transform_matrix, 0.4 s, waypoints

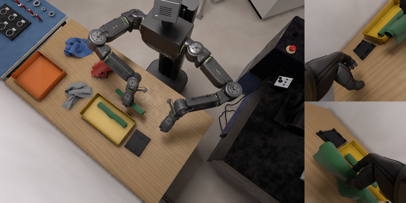R 508 28 922, 1 0 -100, 100 1 1, 23, tips 17 13 105, 19 50 107, 7 49 107, -11 46 102, -23 40 92. L 500 287 942, 0 0 -100, -98 18 0, 44, tips 13 -11 104, 18 -68 105, 3 -68 105, -11 -68 102, -23 -70 92. Base. Camera 707 331 2095, -24 -16 -96, -55 84 0
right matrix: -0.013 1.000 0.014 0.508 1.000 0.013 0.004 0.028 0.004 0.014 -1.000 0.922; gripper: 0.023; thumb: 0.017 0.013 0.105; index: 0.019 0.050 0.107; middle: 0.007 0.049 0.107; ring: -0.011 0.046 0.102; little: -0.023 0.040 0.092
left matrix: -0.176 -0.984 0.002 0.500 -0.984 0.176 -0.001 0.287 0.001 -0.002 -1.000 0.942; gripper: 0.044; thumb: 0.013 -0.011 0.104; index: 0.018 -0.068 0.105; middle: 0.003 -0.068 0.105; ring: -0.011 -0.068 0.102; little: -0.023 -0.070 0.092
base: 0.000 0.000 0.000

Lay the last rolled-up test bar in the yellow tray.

right matrix: -0.065 0.998 -0.001 0.559 0.998 0.065 0.000 0.004 0.000 -0.001 -1.000 0.941; gripper: 0.009; thumb: 0.018 0.064 0.082; index: 0.015 0.020 0.094; middle: 0.004 0.030 0.099; ring: -0.010 0.041 0.100
left thumb: 0.012 -0.011 0.105; index: 0.017 -0.068 0.105; ring: -0.010 -0.068 0.102
